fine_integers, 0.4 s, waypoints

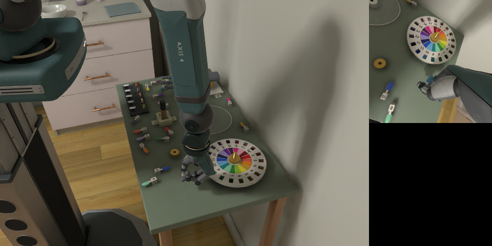R 401 -117 857, -60 2 -80, 80 -3 -60, 0, tips 45 49 117, 20 47 121, 6 33 82. Base. Camera 393 -664 1517, 2 77 -64, 100 -4 -2
40063,-11664,85707,-18770,-18180,6076,0,4522,4949,11685,2013,4728,12150,577,3303,8217,0,0,0

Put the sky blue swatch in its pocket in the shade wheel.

41801,-9707,86540,-23205,-9923,3344,0,4407,5012,11683,2015,4694,12115,574,3284,8235,0,0,-1
